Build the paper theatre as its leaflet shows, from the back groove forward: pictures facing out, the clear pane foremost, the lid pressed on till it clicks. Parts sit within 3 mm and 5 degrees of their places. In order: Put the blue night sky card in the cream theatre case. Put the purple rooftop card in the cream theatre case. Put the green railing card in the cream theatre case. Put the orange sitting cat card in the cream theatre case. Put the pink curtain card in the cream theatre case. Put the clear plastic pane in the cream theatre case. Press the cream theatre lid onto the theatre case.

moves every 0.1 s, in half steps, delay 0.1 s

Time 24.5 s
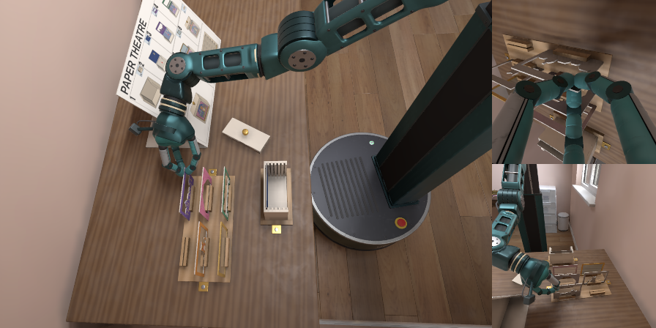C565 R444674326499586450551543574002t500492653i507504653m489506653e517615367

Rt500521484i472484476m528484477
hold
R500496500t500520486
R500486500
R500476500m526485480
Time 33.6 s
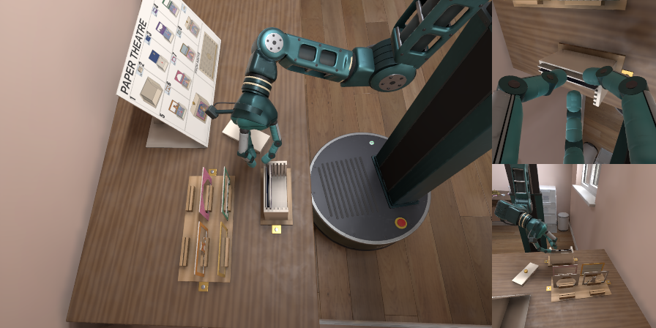C565 R489662327499585447551546572021t500481652i517510653m484509653e565636366

R407514498492502500500
R431528499494502500500
R459536499496500501500
R483536500
R496536499
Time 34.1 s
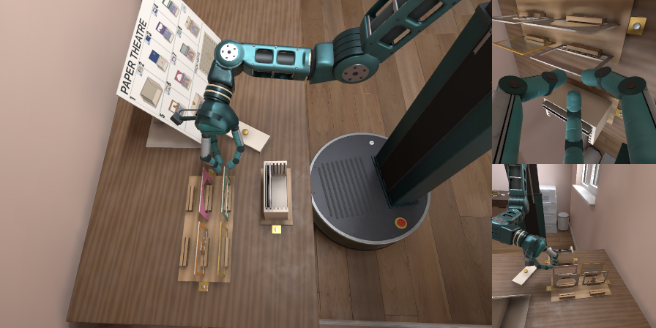C565 R470668326499581441551551569021t500481652i516509653m484509653e546629367

R500534500
R501524499
R500510500
hold
R500500500
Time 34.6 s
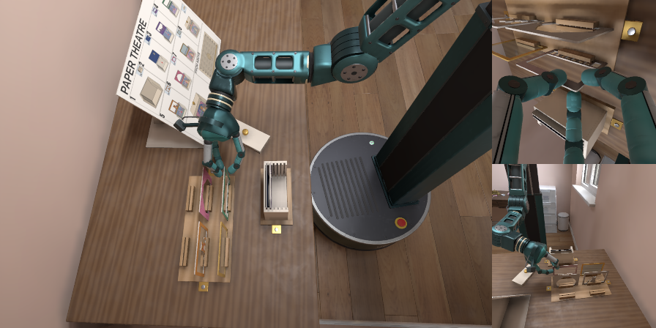C565 R470674326499581441551551569021t500481652i516509653m484509653e545628367

hold
Rt500504500i496497500m505497500
hold
Rt500504500i495497500m505497500
Rt500504500i495497499m505497499
Rt500504501i495497500m505497500
Rt500504500i496497500m505497500
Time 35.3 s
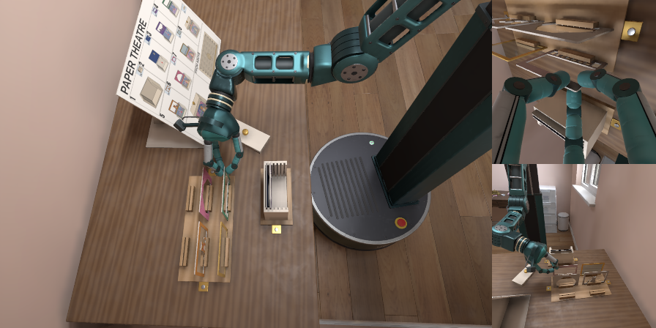C565 R470674326499581441551551569009t500486652i511506653m489506653e545628367

Rt500505500i500500501m500500499
Rt500506499i501500499m500500499
Rt500506500
Rt500504497i493496496m508495496
Rt500511493i482490490m520489488
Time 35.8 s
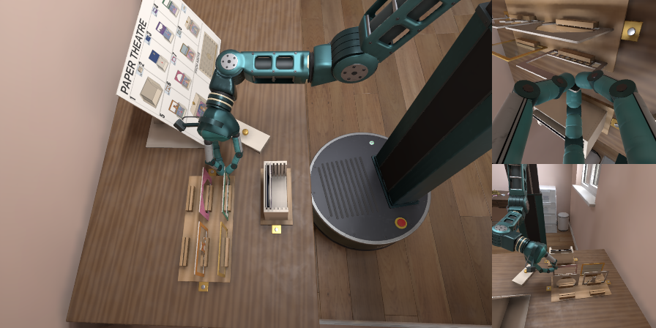C565 R470674326499581441551551569004t500492653i510506652m489506653e545628367

Rt500518487i473484481m529484479
R500492500t500521486i473484478m530483476
R500478500
R500466500i476486480m529483477
R500458500
